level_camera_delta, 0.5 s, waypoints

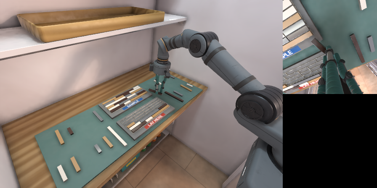R 132 540 748, -1 100 -3, 52 3 86, 24. Camera 612, 2 61 79, 100 -4 0

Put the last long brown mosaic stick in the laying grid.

R456498418493435500495
